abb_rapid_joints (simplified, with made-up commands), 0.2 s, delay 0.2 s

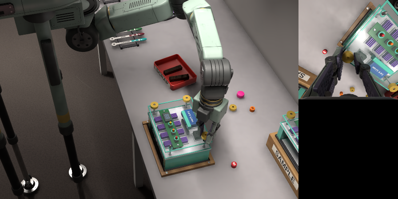R joints 12 110 88 91 70 91 -141, 501 -462 138, 0 0 -100, -62 79 0, 23. Torso joints 617. Base. Camera 110 -1181 1135, 20 66 -73, 96 -28 0
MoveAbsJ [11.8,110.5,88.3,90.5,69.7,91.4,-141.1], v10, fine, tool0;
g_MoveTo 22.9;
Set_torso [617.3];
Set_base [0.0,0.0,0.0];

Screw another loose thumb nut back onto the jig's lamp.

MoveAbsJ [11.8,110.2,88.5,90.8,69.9,91.1,-141.2], v10, fine, tool0;
g_MoveTo 13.5;
